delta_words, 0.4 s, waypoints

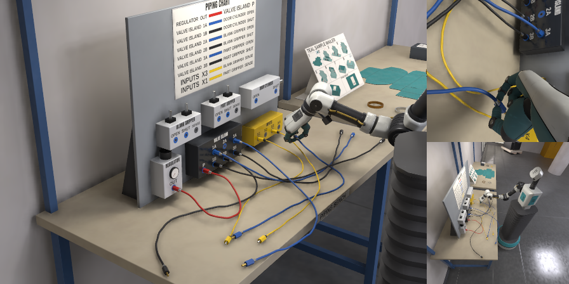R 310 887 2035, 14 88 46, -95 25 -19, 2, tips 18 34 106, 20 58 107, 7 45 63, -10 43 56, -22 42 51. Base. Camera 963, 0 40 92, 100 1 0

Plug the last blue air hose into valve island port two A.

R left 88 up 33 near 60 tipnear 1 ccw 16 tipleft 5 close 2t503517490i503484489m500500500r500500500l500500500 B500500500
